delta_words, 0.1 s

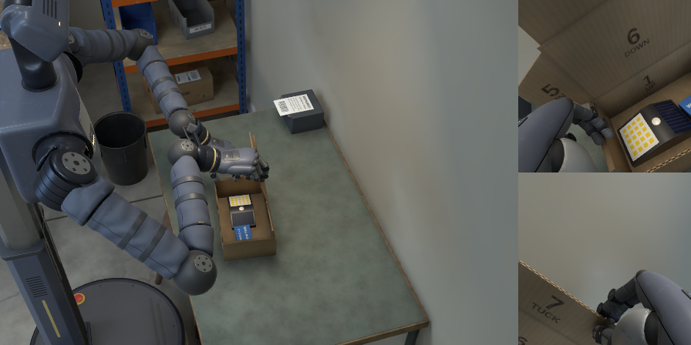R -5 1269 1155, 46 88 7, 87 -47 13, 0, tips 15 40 123, 22 53 125, 6 52 126, -10 41 57, -22 40 52. L -100 1449 1315, 4 99 -13, -99 2 -15, 37, tips 15 -20 124, 24 -73 126, 6 -73 125, -10 -40 66, -22 -39 60. Base. Camera 1543, 0 74 68, 100 0 0

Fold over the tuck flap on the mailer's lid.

R left 8 down 15 near 1 tipaway 1 tipright 8t503525489i498489495m499484491r500501499l500500500 L left 1 down 8 away 1 tipleft 1 open 7t500503500i500500500m500492503r500500500l500500500 B500500500
